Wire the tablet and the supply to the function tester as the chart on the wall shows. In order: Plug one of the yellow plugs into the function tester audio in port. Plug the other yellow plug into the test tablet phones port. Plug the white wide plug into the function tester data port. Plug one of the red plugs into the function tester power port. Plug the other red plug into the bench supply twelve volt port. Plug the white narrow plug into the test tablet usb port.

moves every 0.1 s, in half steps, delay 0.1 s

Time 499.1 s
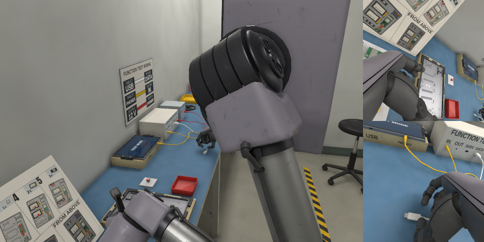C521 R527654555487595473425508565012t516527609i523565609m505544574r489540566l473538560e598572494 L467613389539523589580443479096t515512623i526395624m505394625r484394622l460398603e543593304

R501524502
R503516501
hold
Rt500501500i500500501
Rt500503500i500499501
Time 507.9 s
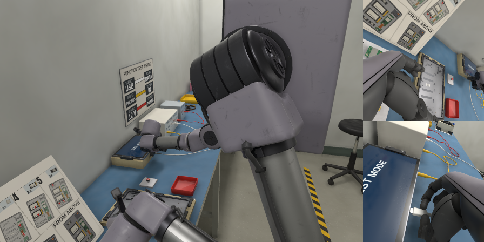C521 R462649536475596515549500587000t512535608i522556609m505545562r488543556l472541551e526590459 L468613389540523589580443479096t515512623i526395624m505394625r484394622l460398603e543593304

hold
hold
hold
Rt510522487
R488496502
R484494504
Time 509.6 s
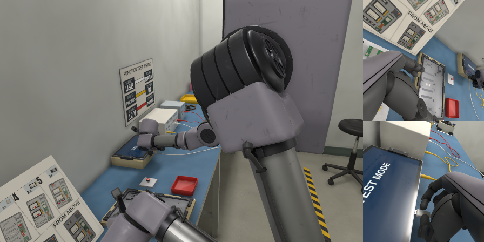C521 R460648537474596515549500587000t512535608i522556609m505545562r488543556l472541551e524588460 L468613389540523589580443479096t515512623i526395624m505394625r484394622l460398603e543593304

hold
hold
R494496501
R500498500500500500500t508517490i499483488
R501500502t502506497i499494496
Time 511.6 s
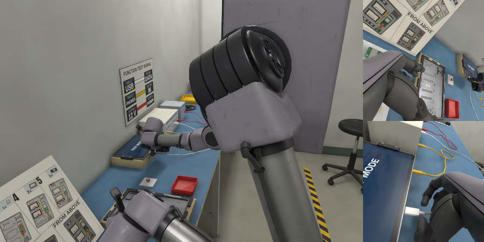C521 R465649535472595510554507584009t515529608i522563609m505544574r489541566l473538559e529591459 L467613389540523589580443479096t515512623i526395624m505394625r484394622l460398603e543593304

hold
R502500499500502500500
hold
hold
R506484499
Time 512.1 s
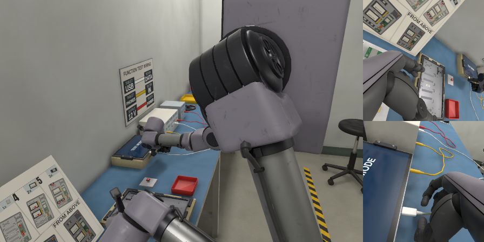C521 R465649535472595510555508583009t515529608i522563609m505544574r489541566l473538559e530592459 L467613389540523589580443479096t515512623i526395624m505394625r484394622l460398603e543593304

R513470495t500498500i500502500
R529466487t500495500i500506500
R542470480500498500500t500492501i501509500
R550474476500496500500t500491501i501510500
R552478475500496500500t500491501i501508501
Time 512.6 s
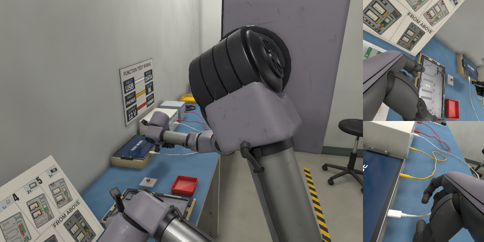C521 R473641532471595510554508584020t515523609i523571609m505544574r489541566l473538559e537595457 L467613389540523589580443479096t515512623i526395624m505394625r484394622l460398603e543593304

R545484478t500494500
R535488484499498498500
R521492489i500501500
R512494493500498500500
hold
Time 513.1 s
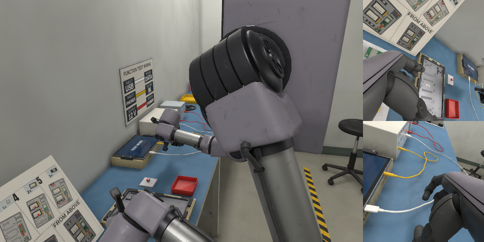C521 R482638527472595509552507585030t515515609i524577610m505544574r489541566l473538559e548600452 L467613389540523589580443479096t515512623i526395624m505394625r484394622l460398603e543593304

R502500499
hold
hold
R523472492t500498502i500502502
R547444486t500494507i500505507
R557434483t500491511i500508511
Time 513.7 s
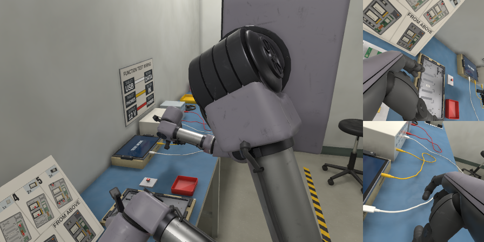C521 R486633526471595509552507585032t515514610i524579612m505544574r489541566l473538559e550600452 L467613389540523589580443479096t515512623i526395624m505394625r484394622l460398603e543593304

R552440484t500494508i500504508
R543448486i500503504
R536458490t500500502
R524472494t500499501
R513482495
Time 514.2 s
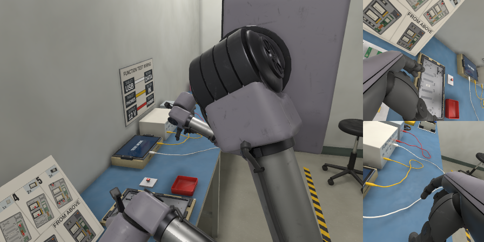C521 R498619522471595509551507585043t515507621i524587622m505544574r489541566l473538559e561602452 L467613389540523589580443479096t515512623i526395624m505394625r484394622l460398603e543593304

R507492496
hold
Ri500500501
hold
hold
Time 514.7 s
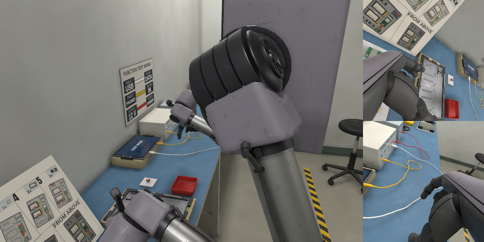C521 R500618522471595509552507585044t515506621i524587623m505544574r489541566l473538559e563602453 L467613389540523589580443479096t515512623i526395624m505394625r484394622l460398603e543593304

hold
hold
hold
hold
hold
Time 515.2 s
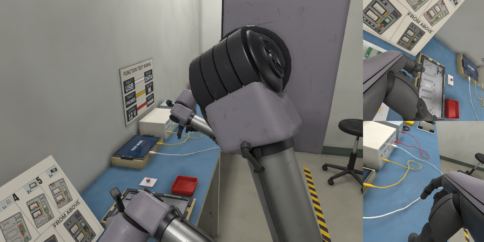C521 R500618522471595509552507585044t515506621i524587623m505544574r489541566l473538559e563602453 L467613389540523589580443479096t515512623i526395624m505394625r484394622l460398603e543593304

done
